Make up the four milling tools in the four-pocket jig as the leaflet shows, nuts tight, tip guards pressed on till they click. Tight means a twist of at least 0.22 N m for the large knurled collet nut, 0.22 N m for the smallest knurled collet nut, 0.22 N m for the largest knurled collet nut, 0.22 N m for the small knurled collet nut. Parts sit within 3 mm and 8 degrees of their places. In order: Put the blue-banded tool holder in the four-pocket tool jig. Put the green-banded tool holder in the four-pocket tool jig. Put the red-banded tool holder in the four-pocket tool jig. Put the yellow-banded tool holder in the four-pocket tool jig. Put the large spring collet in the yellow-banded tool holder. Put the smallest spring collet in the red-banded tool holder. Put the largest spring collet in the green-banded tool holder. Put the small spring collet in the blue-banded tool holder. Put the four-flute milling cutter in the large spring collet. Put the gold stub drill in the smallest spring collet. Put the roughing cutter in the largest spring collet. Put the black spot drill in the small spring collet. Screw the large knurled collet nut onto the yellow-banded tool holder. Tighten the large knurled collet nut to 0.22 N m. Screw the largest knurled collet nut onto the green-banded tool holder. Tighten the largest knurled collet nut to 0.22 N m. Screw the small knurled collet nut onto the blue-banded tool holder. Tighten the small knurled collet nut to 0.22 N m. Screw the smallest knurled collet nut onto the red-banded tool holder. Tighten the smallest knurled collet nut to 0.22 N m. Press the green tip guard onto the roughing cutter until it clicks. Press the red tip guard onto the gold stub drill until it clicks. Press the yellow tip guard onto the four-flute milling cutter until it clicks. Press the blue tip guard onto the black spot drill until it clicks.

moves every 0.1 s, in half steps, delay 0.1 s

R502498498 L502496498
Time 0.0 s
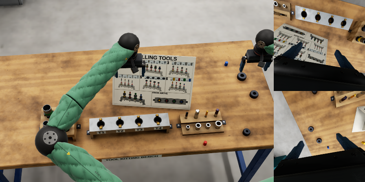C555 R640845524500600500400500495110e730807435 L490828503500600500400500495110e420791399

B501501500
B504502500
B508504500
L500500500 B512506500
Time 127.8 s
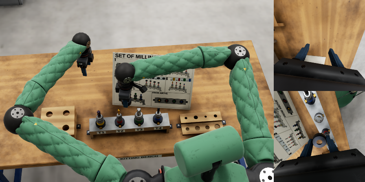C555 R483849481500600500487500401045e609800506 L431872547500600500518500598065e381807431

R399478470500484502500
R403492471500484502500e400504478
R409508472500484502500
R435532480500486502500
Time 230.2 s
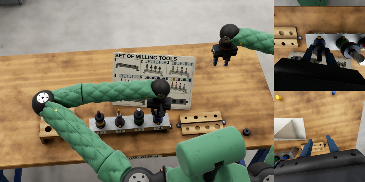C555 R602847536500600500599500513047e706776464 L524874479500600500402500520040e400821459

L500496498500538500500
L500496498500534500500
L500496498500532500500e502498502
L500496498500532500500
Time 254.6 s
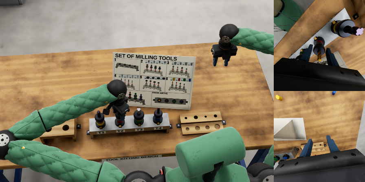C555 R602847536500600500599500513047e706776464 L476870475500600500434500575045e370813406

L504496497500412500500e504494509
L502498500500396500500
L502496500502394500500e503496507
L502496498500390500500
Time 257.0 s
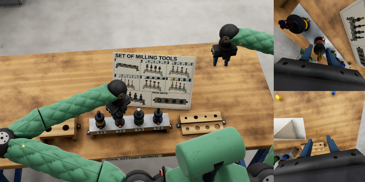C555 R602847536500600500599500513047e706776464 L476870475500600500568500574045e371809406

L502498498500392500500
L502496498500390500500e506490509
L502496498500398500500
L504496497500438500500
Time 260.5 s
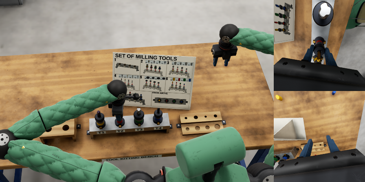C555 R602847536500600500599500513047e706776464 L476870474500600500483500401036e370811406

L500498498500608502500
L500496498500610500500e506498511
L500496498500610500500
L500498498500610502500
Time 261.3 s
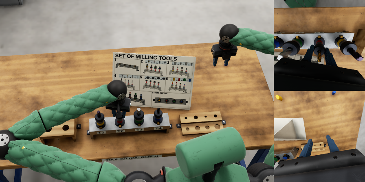C555 R602847536500600500599500513047e706776464 L476870474500600500403500526036e370812406

L502496498500602502510
L502496498500564502509
hold
L502496498500504500500
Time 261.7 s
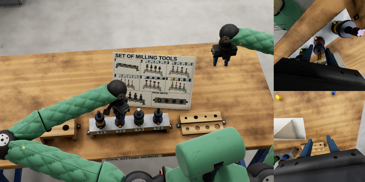C555 R602847536500600500599500513047e706776464 L476870474500600500434500575046e370813406

L502498498500494500500
L502498500500454500500
L502496500500412500500
L504496497500394500500e504492509
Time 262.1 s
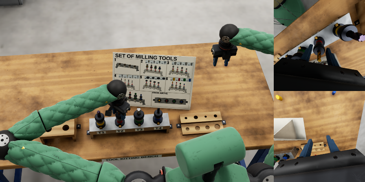C555 R602847536500600500599500513047e706776464 L476870475500600500418500557045e370813406

L504498497500394500500
L502496498500394502500
L502498498500392500500e503494507
L502498498500394500500
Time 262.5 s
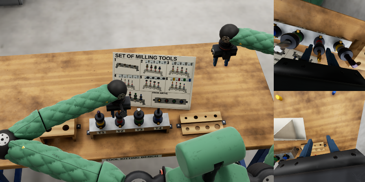C555 R602847536500600500599500513047e706776464 L476870475500600500402500480045e370813406

L502496498500392500500
L502496498500390500500e504498509
L502496498500396500500
L502496498500396500500e503494507
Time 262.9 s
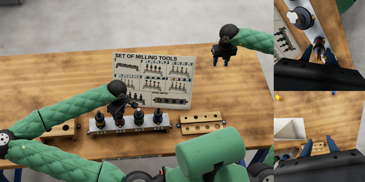C555 R602847536500600500599500513047e706776464 L476870475500600500449500414045e370812406

L502498498500400500500
L502496500500440500500
L502496498500480500500
hold
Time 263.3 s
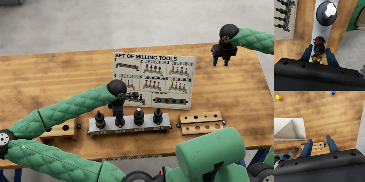C555 R602847536500600500599500513047e706776464 L476870475500600500504500400045e371811406

L504498497502500502460
L504498499502500502460
L502496500500500500460
L502496498500500500490
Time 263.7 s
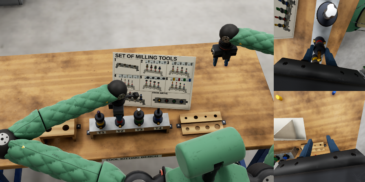C555 R602847536500600500599500513047e706776464 L476870475500600500505500400036e371811406

L502496498500508500490
L502496498500544500490e504498509
L502496498500584500500
L502496498500600500500e504500509
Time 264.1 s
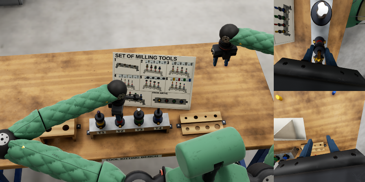C555 R602847536500600500599500513047e706776464 L476870475500600500481500402036e371811406

L502496498500604500500
L502496498500604500500e501500508
L502496498500600500500
L502496498500588500500
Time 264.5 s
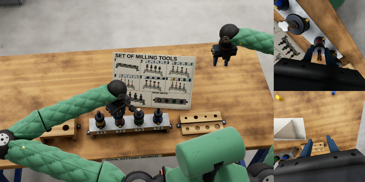C555 R602847536500600500599500513047e706776464 L476870475500600500417500444036e370812406

L502496498500572500500
L502496498500556502500e502496510
L502496498500544502500
L502496498500538500500
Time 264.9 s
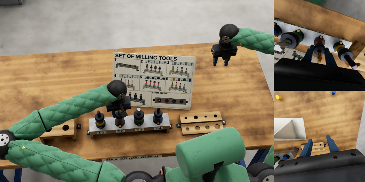C555 R602847536500600500599500513047e706776464 L476870475500600500400500491036e370813406

L502496498500534500500
L502496498500526500500
L502496498500516500500
L502498498500512502500
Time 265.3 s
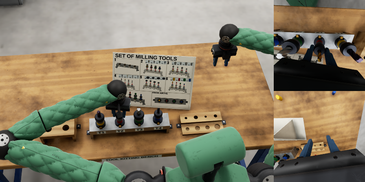C555 R602847536500600500599500513047e706776464 L476870475501600500401501512036e370813406

L502498498500512502500
L502496498500510500500
L502496498500512500500
L500496498500520500500e503494507
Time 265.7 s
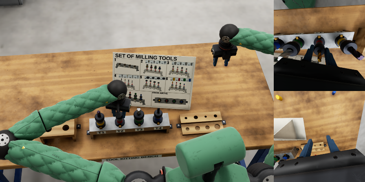C555 R602847536500600500599500513047e706776464 L476870474500600500402500520036e370813406

L502498498500528500500
L502498498500532500500
L502498498500498500500
hold
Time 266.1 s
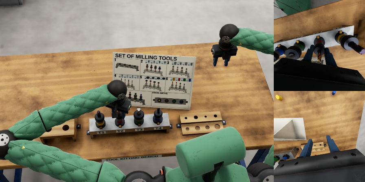C555 R602847536500600500599500513047e706776464 L476870474500600500407500536035e370813406

hold
hold
hold
L502498498500500500516
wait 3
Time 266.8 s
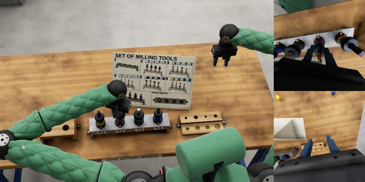C555 R602847536500600500599500513047e706776464 L476870474500600500405500531043e370813406

hold
L502476500
L502448500
L502422498e505472505
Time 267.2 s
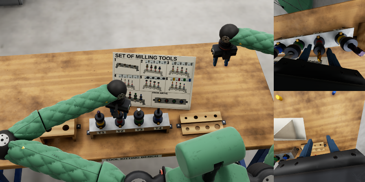C555 R602847536500600500599500513047e706776464 L476869475500600500405500531051e370813406

L502406500e508466509
L495416515500496500500e511470514
L485444537496492501500
L473474564494484501500
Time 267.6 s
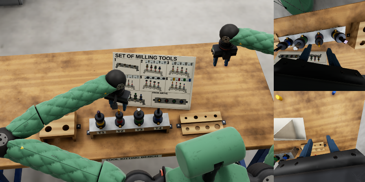C555 R602847535500600500599500513047e706776464 L476851476500600500404500529051e371807406

L463502584493476503500
L456516594491472504500e517494548
L459518595490472502500e520492551
L458516593492472501500e522494553
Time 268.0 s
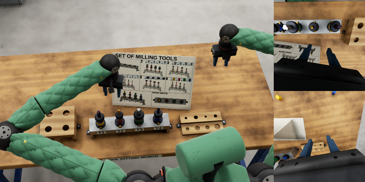C555 R602847536500600500599500513047e706776464 L468850493500600494401501514051e374805413

L460516591492472501500e525498556
L460516593492470501500e527498560
L459516595492470501500e530496562
L459516595492472499500e532498563
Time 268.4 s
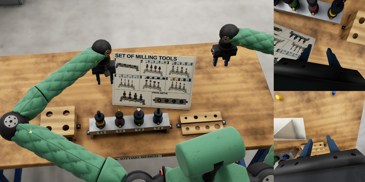C555 R602847536500600500599500513047e706776464 L458854515502599486400501491051e378804423

L459518595492472499500e534502565
L465516594494472499500e539502570
L471516597494472499500e547502577
L503514591493472497500e557502587
